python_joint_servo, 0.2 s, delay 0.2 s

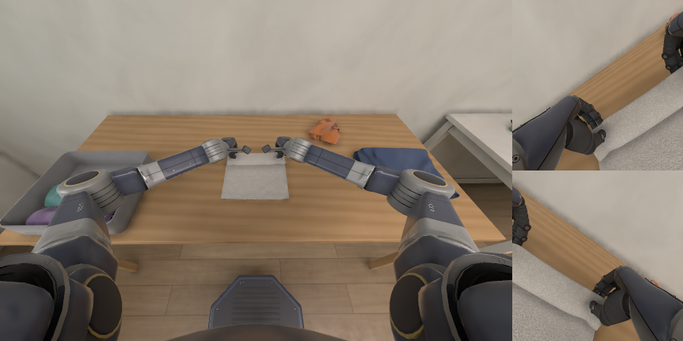R joints 32 68 -95 77 28 -48 67, 646 -102 856, 19 10 -98, 98 3 20, 6, tips 16 39 122, 21 61 125, 4 60 126, -12 55 121, -28 57 109. L joints 31 69 -96 78 27 -48 69, 643 98 856, 20 -9 -98, -98 3 -20, 7, tips 17 -40 123, 21 -62 125, 4 -62 125, -13 -57 121, -28 -59 109. Torso joints 568. Base. Head 0 52. Camera 110 0 1422, 62 0 -79, 0 -100 0
right.servo_j([0.552, 1.192, -1.661, 1.343, 0.494, -0.833, 1.173])
right.gripper.move(0.006)
right.move_thumb(0.016, 0.039, 0.122)
right.move_index(0.021, 0.061, 0.125)
right.move_middle(0.004, 0.060, 0.126)
right.move_ring(-0.012, 0.055, 0.121)
right.move_little(-0.028, 0.057, 0.109)
left.servo_j([0.549, 1.196, -1.673, 1.357, 0.478, -0.845, 1.196])
left.gripper.move(0.007)
left.move_thumb(0.017, -0.040, 0.123)
left.move_index(0.021, -0.062, 0.125)
left.move_middle(0.004, -0.062, 0.125)
left.move_ring(-0.013, -0.057, 0.121)
left.move_little(-0.028, -0.059, 0.109)
torso.move(0.568)
base.move(0.000, 0.000, 0.000)
head.move(-0.002, 0.902)

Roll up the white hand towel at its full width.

right.servo_j([0.668, 1.018, -1.686, 1.508, -0.005, -0.845, 1.393])
right.gripper.move(0.000)
right.move_thumb(0.017, 0.050, 0.119)
right.move_index(0.021, 0.051, 0.122)
right.move_middle(0.005, 0.055, 0.124)
right.move_little(-0.028, 0.056, 0.109)
left.servo_j([0.662, 1.024, -1.700, 1.516, -0.016, -0.859, 1.410])
left.gripper.move(0.000)
left.move_thumb(0.017, -0.049, 0.119)
left.move_index(0.021, -0.053, 0.123)
left.move_middle(0.004, -0.057, 0.123)
left.move_little(-0.028, -0.058, 0.109)
head.move(0.000, 0.902)
